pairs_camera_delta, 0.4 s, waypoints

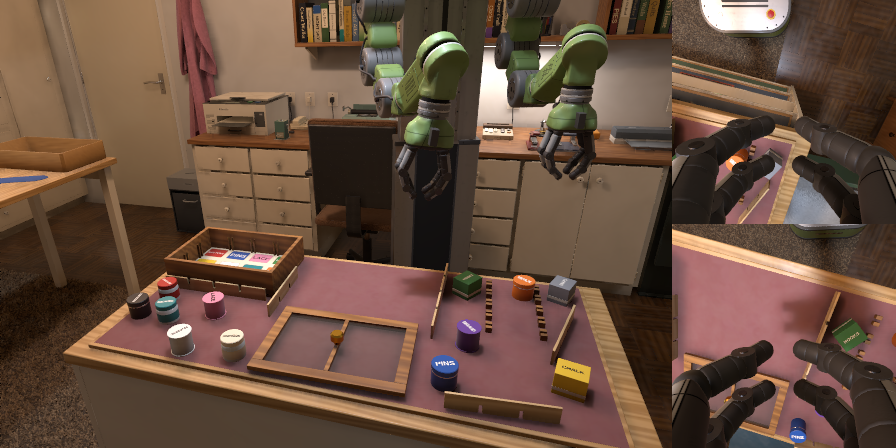R 171 -69 934, -9 91 40, 100 9 2, 15, tips 18 -16 146, 18 15 146, -18 15 146, -18 -15 146. L 503 -118 1018, 3 92 40, 100 0 -8, 15, tips 18 16 147, 18 -15 147, -18 -15 147, -18 15 147. Base. Camera 1374, -3 -92 -40

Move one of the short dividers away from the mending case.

R: position x=-2 y=+3 z=-2 rotation rx=+0.3 ry=+0.1 rz=-0.1 grip=-1 thumb thumb_x=+0 thumb_y=+0 thumb_z=+0 index index_x=+0 index_y=+0 index_z=+0 middle middle_x=+0 middle_y=+0 middle_z=+0 ring ring_x=+0 ring_y=+0 ring_z=+0 | L: position x=-2 y=+2 z=-2 rotation rx=+0.2 ry=+0.1 rz=-0.2 grip=+1 thumb thumb_x=+0 thumb_y=+0 thumb_z=+0 index index_x=+0 index_y=+0 index_z=+0 middle middle_x=+0 middle_y=+0 middle_z=+0 ring ring_x=+0 ring_y=+0 ring_z=+0 | base forward=+78 left=-80 turn_left=-7.4
